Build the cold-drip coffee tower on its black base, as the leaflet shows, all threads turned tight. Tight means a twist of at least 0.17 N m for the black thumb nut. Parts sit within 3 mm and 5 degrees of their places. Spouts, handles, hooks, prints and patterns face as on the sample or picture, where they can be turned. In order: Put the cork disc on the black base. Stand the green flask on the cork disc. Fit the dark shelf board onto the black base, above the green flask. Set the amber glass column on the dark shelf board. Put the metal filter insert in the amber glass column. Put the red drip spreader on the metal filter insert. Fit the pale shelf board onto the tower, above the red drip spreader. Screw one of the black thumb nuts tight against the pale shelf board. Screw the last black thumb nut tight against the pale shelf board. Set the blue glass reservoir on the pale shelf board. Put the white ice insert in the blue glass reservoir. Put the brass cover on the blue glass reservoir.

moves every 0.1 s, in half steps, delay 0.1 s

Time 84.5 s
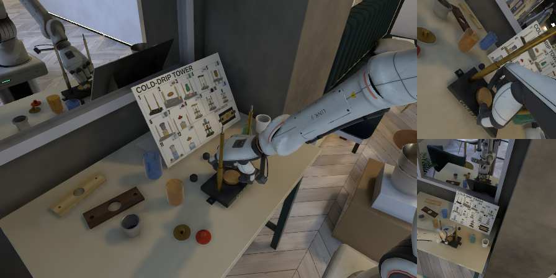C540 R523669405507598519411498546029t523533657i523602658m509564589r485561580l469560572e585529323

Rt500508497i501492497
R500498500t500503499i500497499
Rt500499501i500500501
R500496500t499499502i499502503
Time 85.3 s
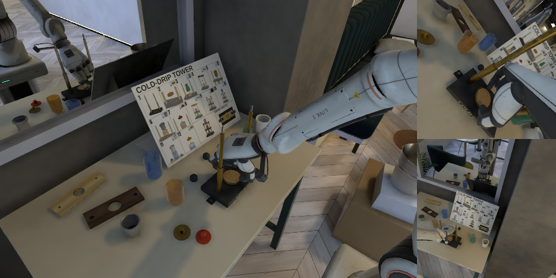C540 R523667405507598518411498546034t521529663i522606665m509563593r485559582l469558574e585529321

R500446500m500500509r500499507l501499505
R502444500r500500506
R502442500t501499501m500500503l501500502
R500432500m500500502r500500503l500500502
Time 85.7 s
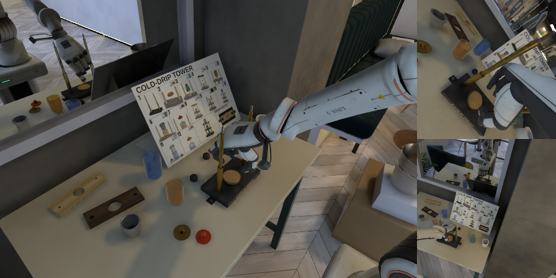C540 R523655405507598519411498546036t521527664i522607666m509562604r486557591l469556580e590527314

R500418500l500500502
R502406500l500500502
R502398498l501500502
R502398500t501505491i501495491
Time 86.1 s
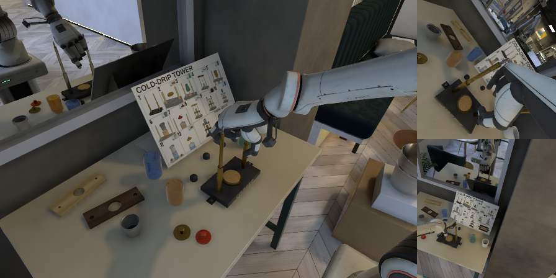C540 R523637405507598519411497546036t522526665i522607666m509562605r486557593l469556583e595526304

R504394504
R516404516t501504492i501496493
R535416534498498500500t500500501i500499500
R548436554t500503501i500496500m500500497r500500498l500500498
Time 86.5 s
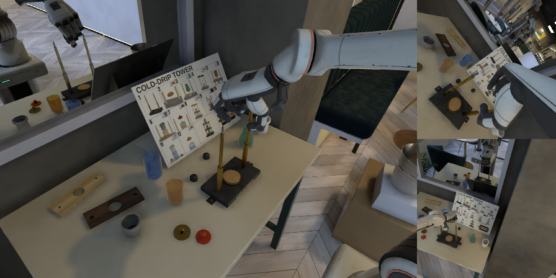C540 R525615407507598519411498546028t523532656i523601657m509562605r486557594l470556584e599527296

R554460572498496500500t500501500i500501500m499500500r500500501l500499501
R555482586500494498500t500503500i500497498m500500499r500500499l500500499
R547506590500494498500t501499498i500501499m500500502r500500501l500500501
R536524592500492500500
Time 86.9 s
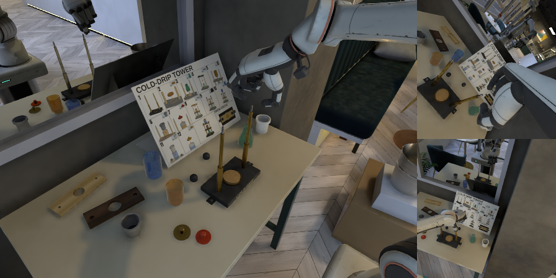C540 R536607423507598519410498543025t523534657i523599657m509562604r486557593l469556583e596526303

R526540591500492500500
R517556584502494498500t500500499
R508568573502494498500
R501578563504494500500
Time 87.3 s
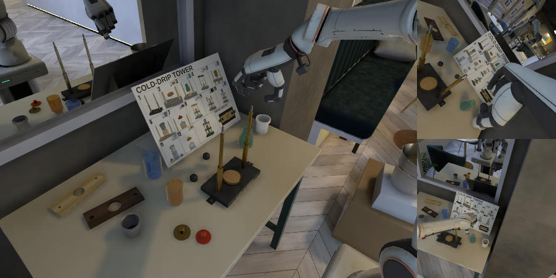C540 R541617443506598518407499538027t523533655i523600657m509562606r486557594l469556584e592529323

R494588554504494500500
R491588541504496500500
R493592529
R494580515
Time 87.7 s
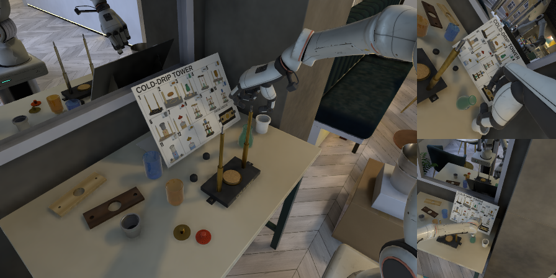C540 R540637454506598518406499534026t523533655i523600657m509562606r486557594l469556584e589535340

R497562506
R498538500
R498520496
R498504496
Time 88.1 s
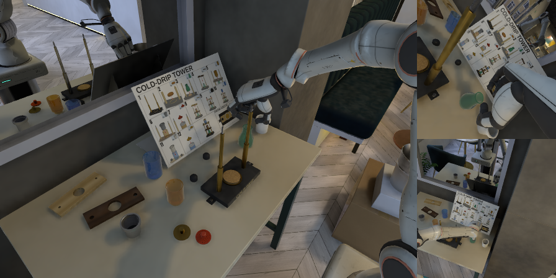C540 R540649456505598519406498534026t523533655i523600657m509562606r486557594l469556584e587538347

hold
hold
hold
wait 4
R502510498
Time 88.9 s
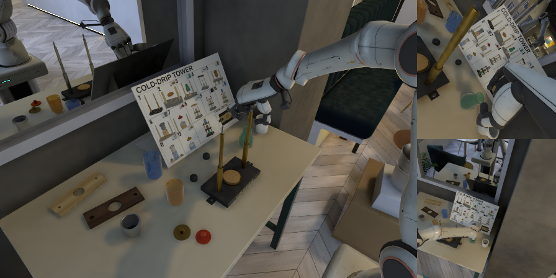C540 R540649456505598520406498534026t523533655i523600657m509562606r486557594l469556584e587538347

R502524498
R500534498
R500534498
R500526498
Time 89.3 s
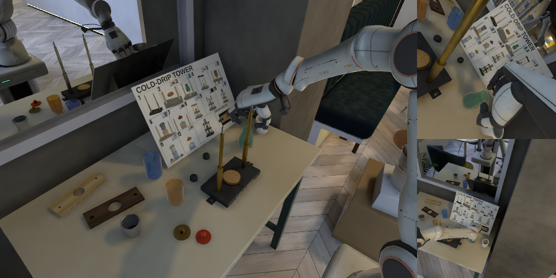C540 R540655456505598519406498534026t523533655i523600657m509562606r486557594l469556584e587540349

R502518498t500505500i500497500
R500510498t501507500i501491500
R500504498500498500500i502489500
Ri501495500
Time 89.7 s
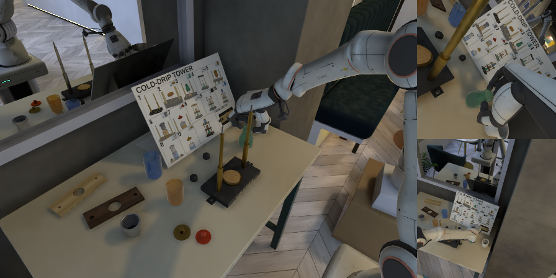C540 R540659456505598520406498534018t524538655i524594657m509562606r486557594l469556584e587541351

Rt500499499i500499499l501500500
Rt500502498i500497498m500500497r500500497l501500498
Rt500506498i501494497m500499495r500500496l501501496
Rr500500496
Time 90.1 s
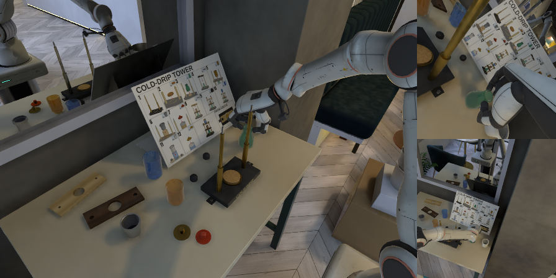C540 R540659456505598519406498533018t524538654i525592656m509562604r486557592l470556583e587541351

Rt501508498i501492498m500500495r500500496l501501496
R500496498m500500495r500500496l501501497
R500482498m500500496r500501496l500501497
R498466498t501508498i501493497m500500496r500501496l500501497
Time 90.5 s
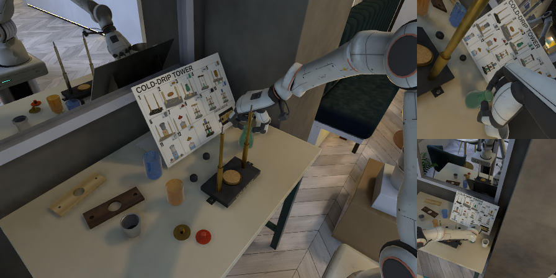C540 R540659456505598519406498533016t524539654i524591657m509561597r486557587l470557578e587541351

R491442493m500500496r500501496l500501497
R479428488m500500496r500501496l500501497
R460424478m500501496l500501497
R441428467r499502498
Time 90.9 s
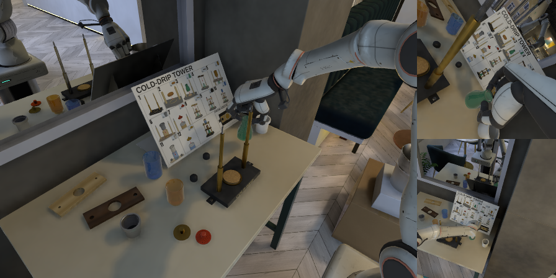C540 R536646454505598520406498534016t524539655i524591657m509561592r486558582l469559574e587538346

R432434456m500502498r499502498
R431438450
R434442444
R438446439
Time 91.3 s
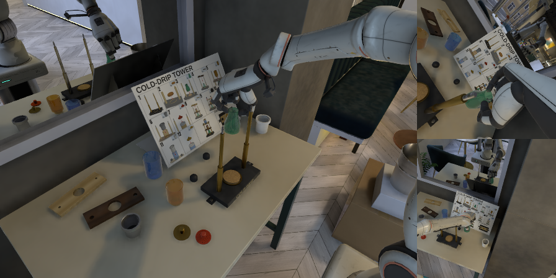C540 R522632445505598520406499534017t524539655i524591657m509563589r486560580l469559572e585534336

R447446430
R458446423
R477450417
R497458413
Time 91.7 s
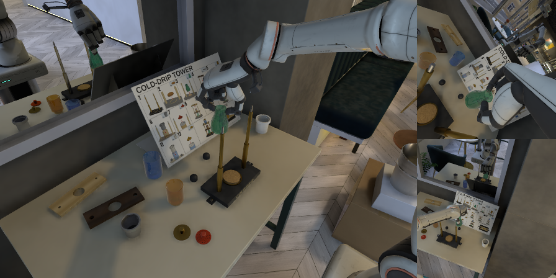C540 R511621429506598520406498534017t524539655i524591657m509563589r486560580l469559572e586529324

R524468410
R546484414
R558516434
R555548454496500500500
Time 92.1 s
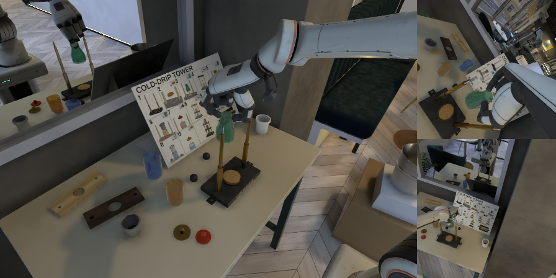C540 R517616411505598521406498534017t524539655i524591657m509563589r486560580l469559572e594526306

R535580476
R515598492
R504600500
R502592500
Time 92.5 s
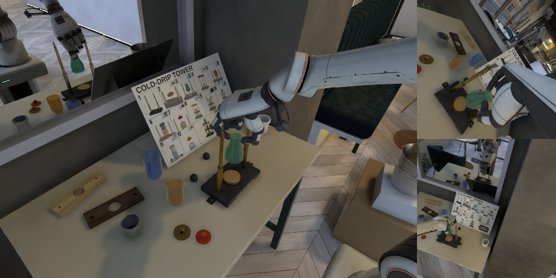C540 R523634406505598519406498534017t524539655i524591657m509563589r486560580l469559572e596526303

R502572500
R502552500
R502528500
R500510500
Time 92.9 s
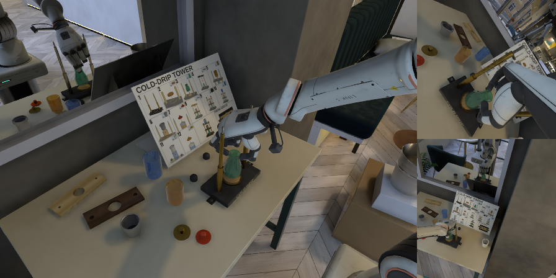C540 R523648406505598519406499534017t524539655i524591657m509563589r486560580l469559572e592527311

R500500498500500500500
hold
hold
hold
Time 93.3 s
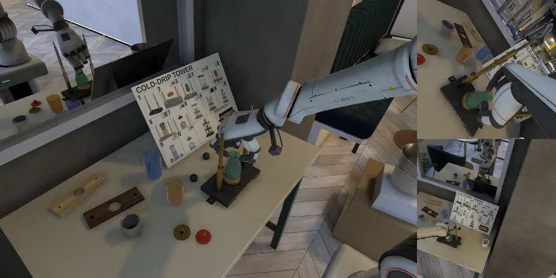C540 R523649406505598519406499534017t524539655i524591657m509563589r486560580l469559572e591527312

R500508500
R500514502498500500500
R500516500
R502512500
